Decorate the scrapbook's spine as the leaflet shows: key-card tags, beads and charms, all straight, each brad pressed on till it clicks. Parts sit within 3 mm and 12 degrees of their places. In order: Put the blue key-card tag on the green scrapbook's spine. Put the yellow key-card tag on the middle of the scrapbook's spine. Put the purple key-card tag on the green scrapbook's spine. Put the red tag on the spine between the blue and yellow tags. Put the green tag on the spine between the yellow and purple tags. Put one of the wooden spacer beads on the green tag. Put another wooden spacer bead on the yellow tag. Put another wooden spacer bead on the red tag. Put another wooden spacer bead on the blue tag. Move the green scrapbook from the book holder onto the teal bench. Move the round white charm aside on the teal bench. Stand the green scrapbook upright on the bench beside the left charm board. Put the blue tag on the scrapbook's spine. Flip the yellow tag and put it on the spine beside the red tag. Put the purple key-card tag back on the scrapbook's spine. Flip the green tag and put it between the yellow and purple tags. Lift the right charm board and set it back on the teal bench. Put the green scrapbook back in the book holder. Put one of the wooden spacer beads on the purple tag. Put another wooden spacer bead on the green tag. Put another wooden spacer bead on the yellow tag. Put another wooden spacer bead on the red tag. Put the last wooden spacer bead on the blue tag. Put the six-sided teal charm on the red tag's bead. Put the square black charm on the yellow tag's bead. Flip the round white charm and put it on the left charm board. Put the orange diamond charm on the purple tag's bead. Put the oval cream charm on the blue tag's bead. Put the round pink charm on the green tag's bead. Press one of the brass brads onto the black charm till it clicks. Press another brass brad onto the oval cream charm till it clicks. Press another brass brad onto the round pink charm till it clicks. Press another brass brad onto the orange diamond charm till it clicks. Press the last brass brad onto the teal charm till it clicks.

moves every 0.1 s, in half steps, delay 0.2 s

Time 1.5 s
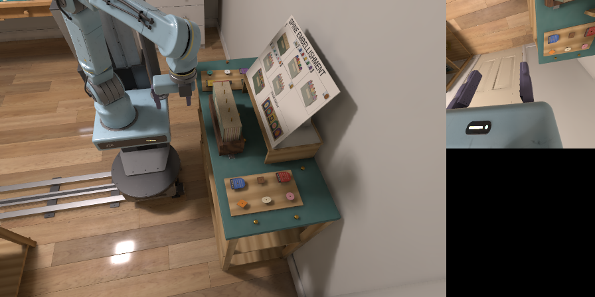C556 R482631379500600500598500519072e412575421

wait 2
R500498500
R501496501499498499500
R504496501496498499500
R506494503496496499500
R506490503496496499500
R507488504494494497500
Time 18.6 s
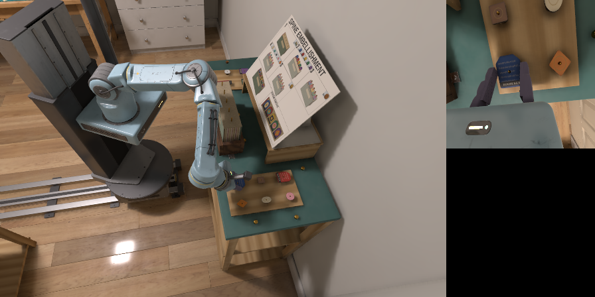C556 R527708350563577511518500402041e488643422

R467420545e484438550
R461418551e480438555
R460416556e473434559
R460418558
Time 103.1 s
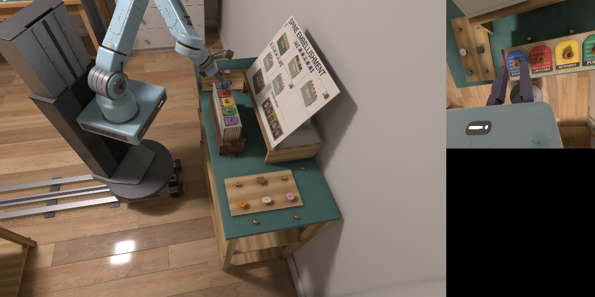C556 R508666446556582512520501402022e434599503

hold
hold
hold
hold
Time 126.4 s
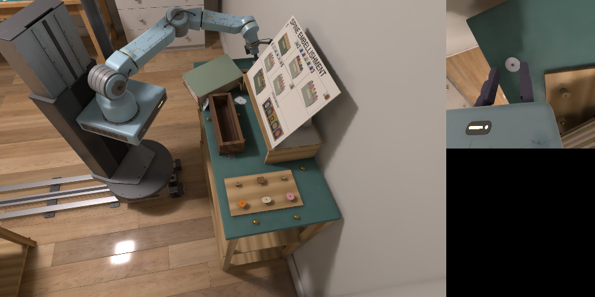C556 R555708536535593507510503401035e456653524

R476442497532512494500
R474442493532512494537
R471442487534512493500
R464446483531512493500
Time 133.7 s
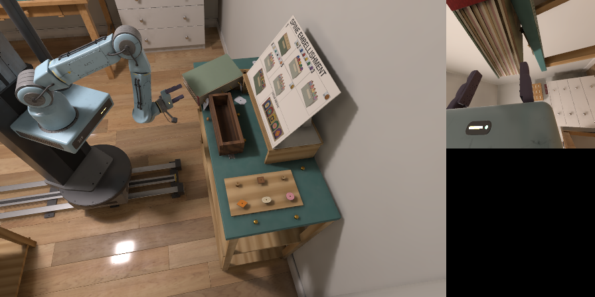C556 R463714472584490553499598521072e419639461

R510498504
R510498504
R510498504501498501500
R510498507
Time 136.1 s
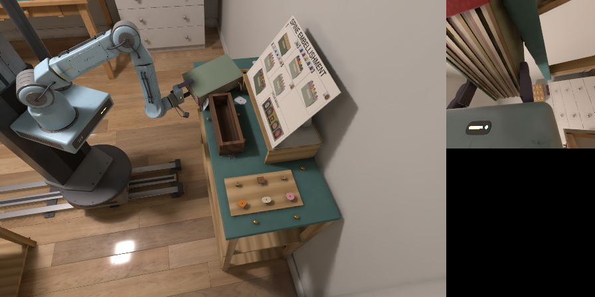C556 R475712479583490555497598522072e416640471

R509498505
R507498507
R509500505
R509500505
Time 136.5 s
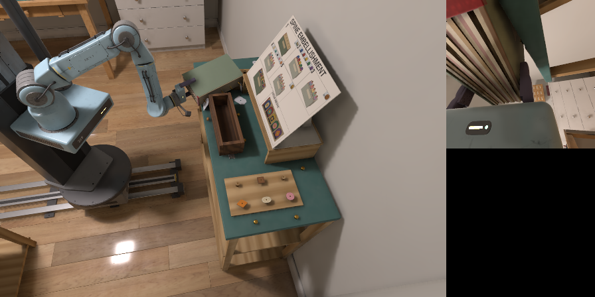C556 R478711481583490555497598522072e416640472

R510500507
R510498507e496504513
R509498505
R507498507
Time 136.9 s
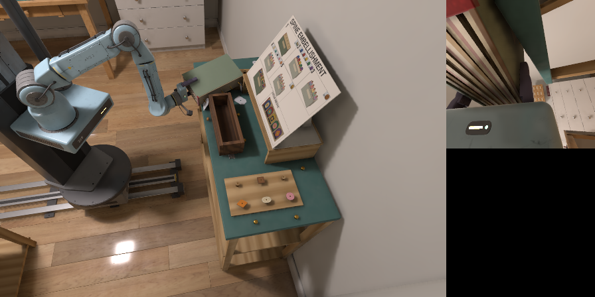C556 R479711482583490555497598522072e415640473

R509498505
R507498504
hold
hold
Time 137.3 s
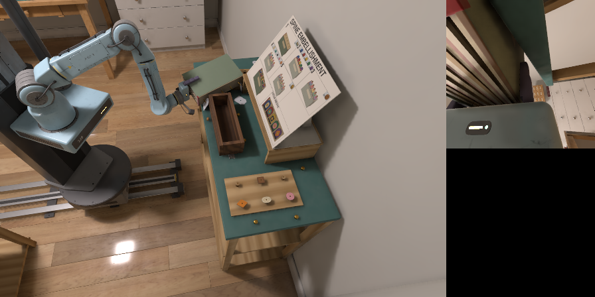C556 R481711483583490555497598522072e415641475

hold
R501498499501500499460
R501498499501500499460
R500498500500500500460
R500498500500500500490
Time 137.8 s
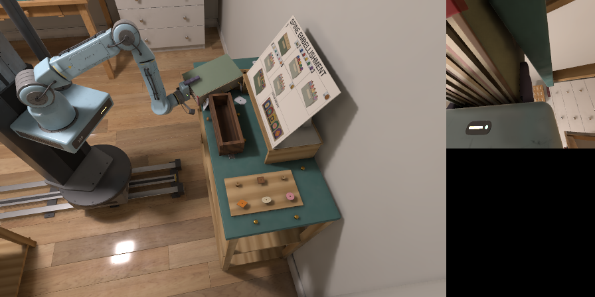C556 R482711483583489555498597522072e415641475

R500498500500500500490
R500498500500500500490
hold
hold
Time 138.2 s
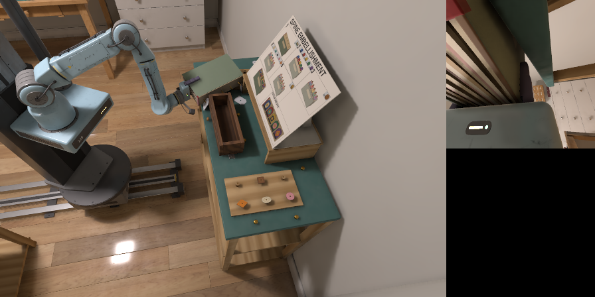C556 R482710483583490555497598522068e415641475

hold
R500496500
R500492500499500499500
R500488500496502496500
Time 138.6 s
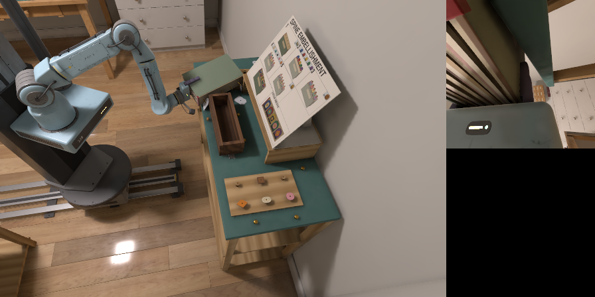C556 R482711483583490555498597522068e415641475

R499486499491502492500
R499482499487502485500
R498478496482502481500
R497476494479502478500
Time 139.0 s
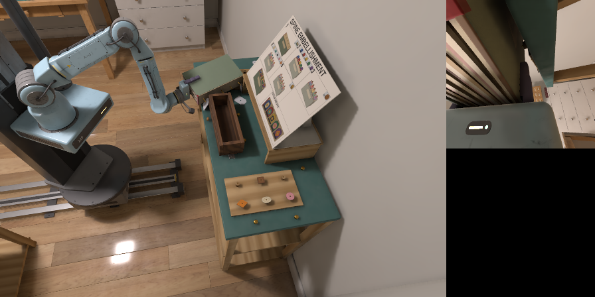C556 R482709483584492554497598518068e413639477

R495474493478502477500
R497474494478502477500
R498476493479504478500
R500482494484502482500
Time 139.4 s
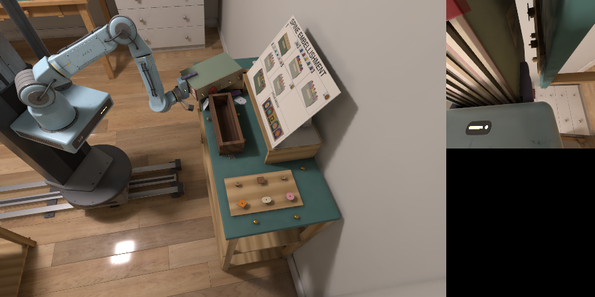C556 R481706482583491555510600501067e411638480

R500486494488502486500
R500490497
hold
R500494500503500494500
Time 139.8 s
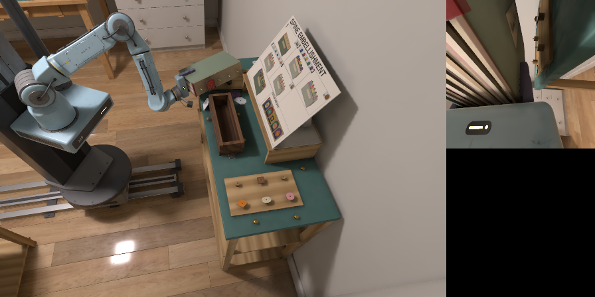C556 R481702480583491555520597486067e409637482

R500494500504500493500
hold
hold
R500490506497504494500
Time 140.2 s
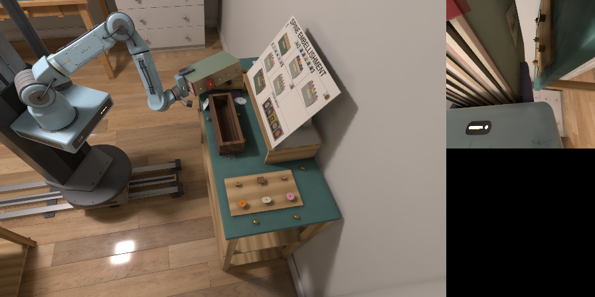C556 R481702480583490554521597486067e409637482

R499482510493506493500e477492531
R498476517490508493500e469486537
R498476517488510492500
R499476518487510491500
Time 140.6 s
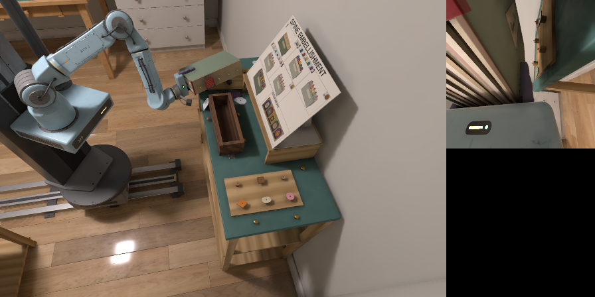C556 R481701482585491552521596482067e407636485

R501476520487510491500
R502478524487510491500
R504482528488510489500
R507488534490510491500
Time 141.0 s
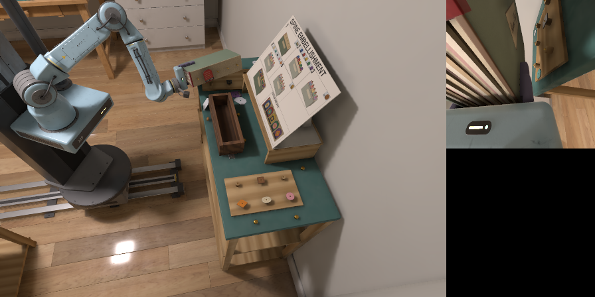C556 R481697485589496546521593469067e399633493

R511490535488510492500
R513490539487510491500e465514541
R513492539487510491500
R513494542487510491500
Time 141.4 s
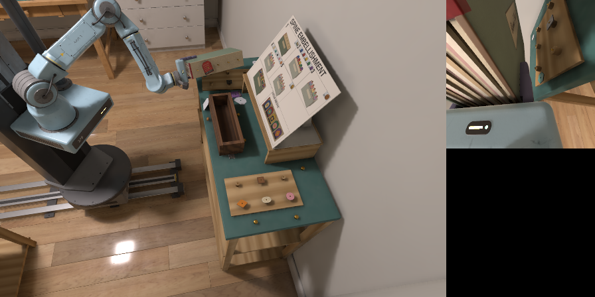C556 R482695492592498539520588457067e392633501

R513492542487510491500
R513492542487510491500
R513492542487510491500
R513492539488508489500
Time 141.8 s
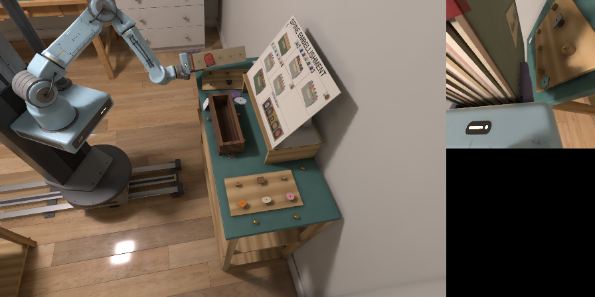C556 R485695501595500531518581445067e385636508

R513494539487508491500
R513500536485508489500
R509506532485506489500e480542528
R504516522487504491500e484542523
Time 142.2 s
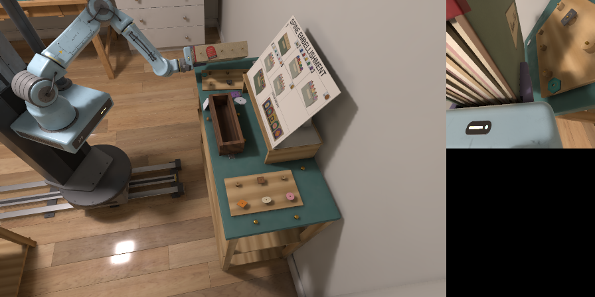C556 R489695510597501523515574434067e379641514

R501518511490500491500e494540516
R500522503491500492500e496538513
R500518503493500493500e496530510
R499508501e496520507
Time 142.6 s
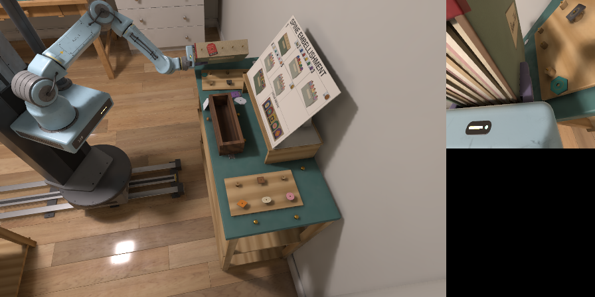C556 R490698515598500520515565426068e376648518

Re497508503
R500494500501500493500
hold
hold
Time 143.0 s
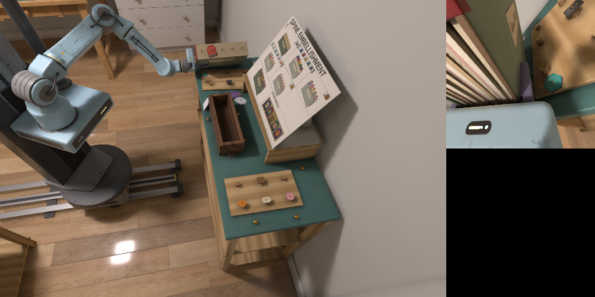C556 R490702515598501520515562423068e376652519

hold
hold
R499494499
R499492499
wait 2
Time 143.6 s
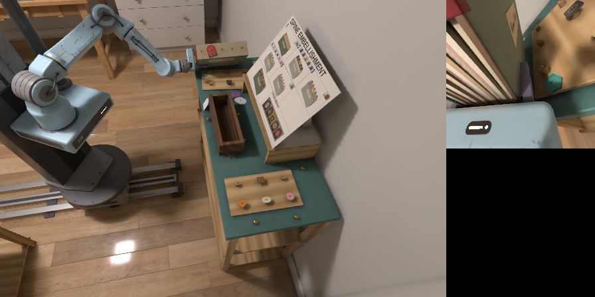C556 R490702515598500520516561423068e376652519

hold
R500498500
R500502500
R500506500
R500506500
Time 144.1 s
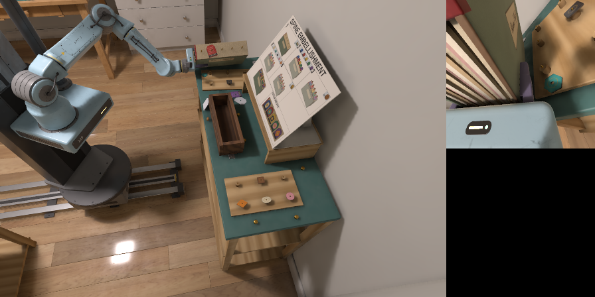C556 R490701515598500520516562423068e376652519

R500506500
R499506499
R499506499
R500496500
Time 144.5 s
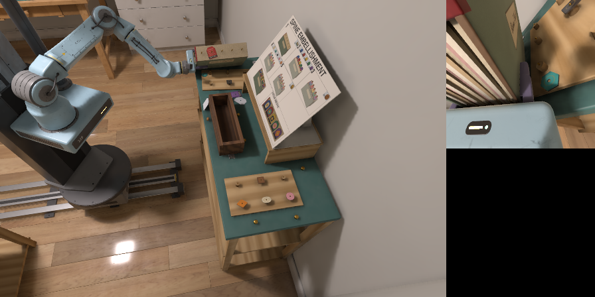C556 R490704515598500520516561423068e377654520

hold
hold
hold
hold
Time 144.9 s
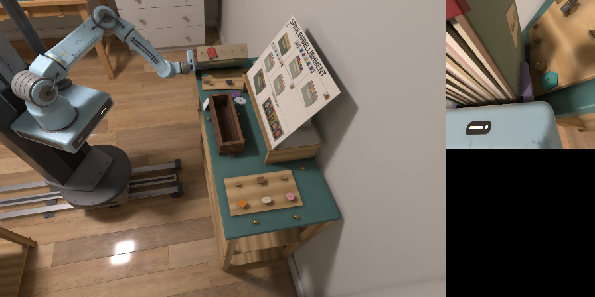C556 R490704515598500520515562423068e377654520

hold
R500494503495500493500
R499492504488500492500
R497490506484500491500
R499490507483500489500
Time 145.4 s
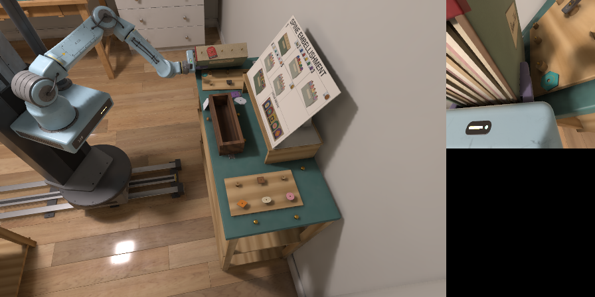C556 R490704516598501520516559421068e376654520

R498490509483500489500
R498490509483500489500
R498490509483500489500
R498492509483500489500
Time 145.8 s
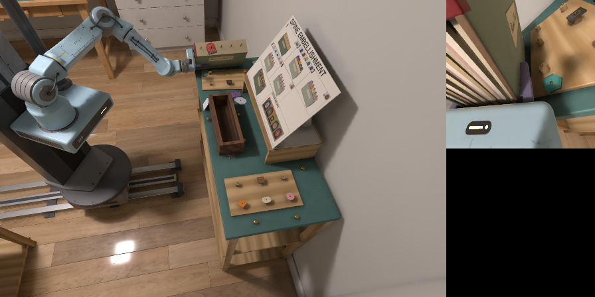C556 R489703517598500520517546413068e374656522

R498492509483500489500
R498492509483500489500
R498494509483502489500
R498494509483502489500
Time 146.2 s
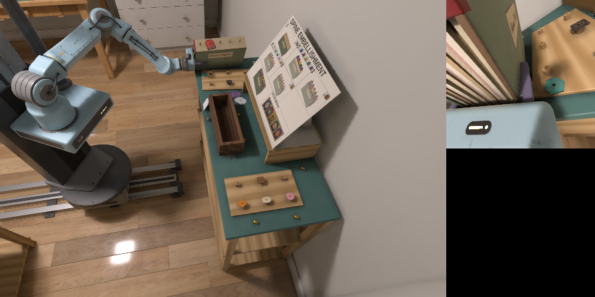C556 R489702519598500520519531407068e371659523

R496494510484500491500
R498494511484500491500
R498494511484500491500
R496494510485500489500
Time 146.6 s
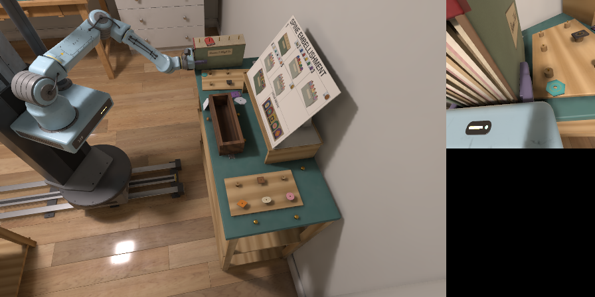C556 R489701521598500520519516403068e368662525

R498494509485500489500
R498494509490500491500
R499496504495500493500
R499496501
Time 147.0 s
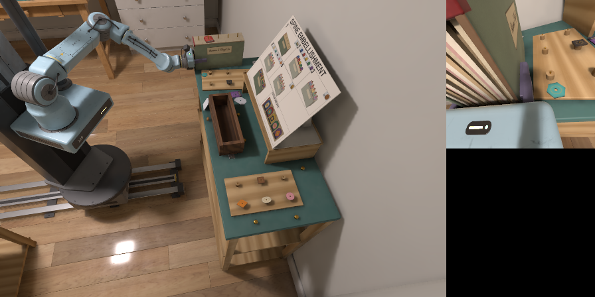C556 R488701524598500520520501402068e366665526

R500498500503500494500
hold
hold
hold
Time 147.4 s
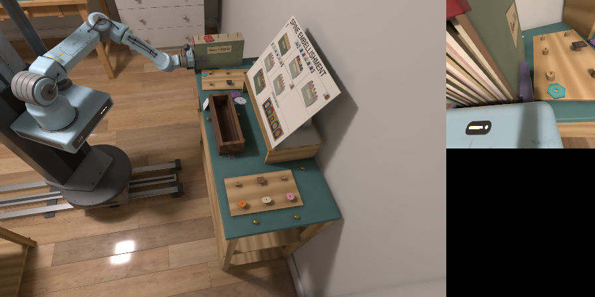C556 R488701524598500520520500402068e366665527

R500498500501500496500
R500500500500500497500
R500500500500500497500
hold
hold
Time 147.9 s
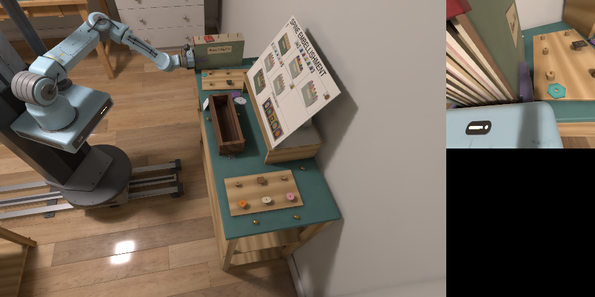C556 R488701524598501520520500402068e366665527

hold
R500498500501500496500
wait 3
R500500500500500500510
hold
hold
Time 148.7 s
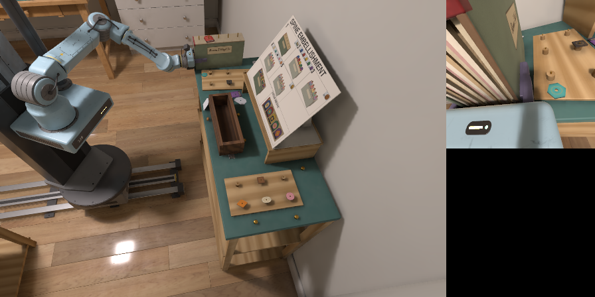C556 R488701524598500520520501402068e366665527

hold
hold
R501502499497500503500
R503502497
hold
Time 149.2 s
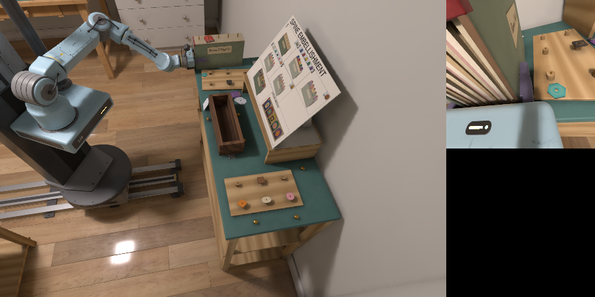C556 R488701524598501520520501402072e366665527

hold
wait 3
R499502499
hold
hold
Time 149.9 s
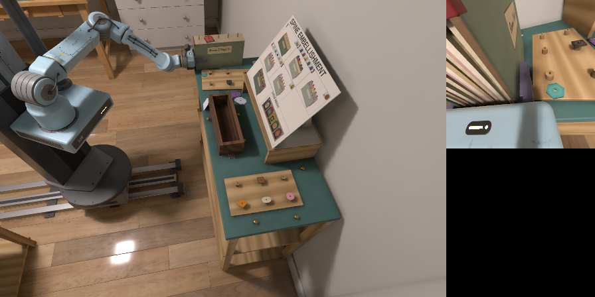C556 R489701523598502520520500402072e366665526

hold
R487500499
R474500495
R467498494
R466498493
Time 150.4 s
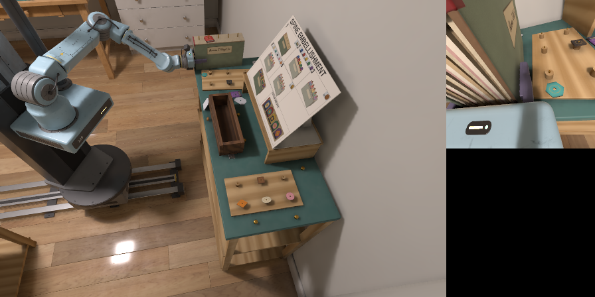C556 R487702523598502520520500402072e365665527

R463498493
R464500492
R464500492
R463498493
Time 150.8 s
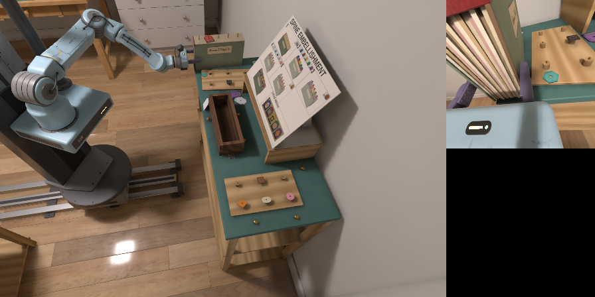C556 R480701522598502520520500402072e359663529

R463498493
R464500492
R466500493e475486504
R469498496e475488504
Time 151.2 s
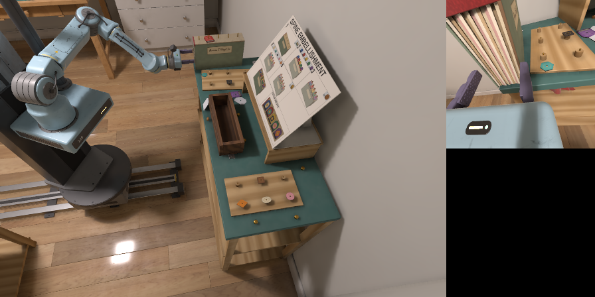C556 R471701520598502520520500402072e353661530

R480500495
hold
hold
hold
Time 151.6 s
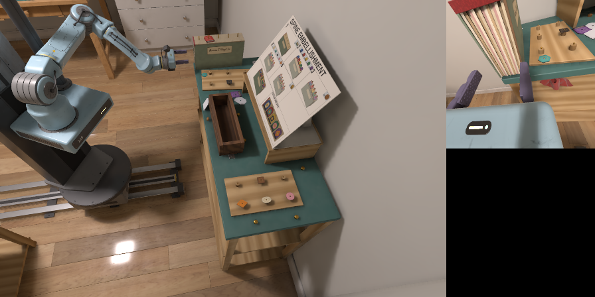C556 R465701519598502520520500402072e348660531

R499496486499500504500
R500492467498502509500
R499488445498502514500
R498486431498502517500
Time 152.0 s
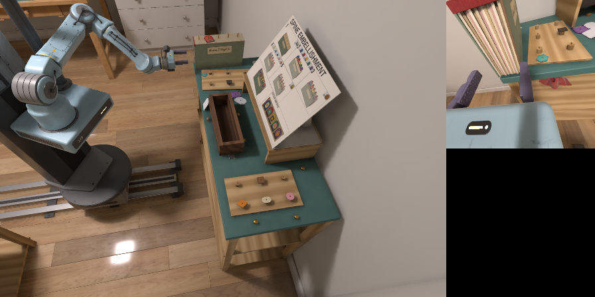C556 R465700516598504519520500402072e348658531

R500482414497504521500
R506484405495504526482e559404451
R512488400496504529500e568402437
R520494401496504529500e572414430
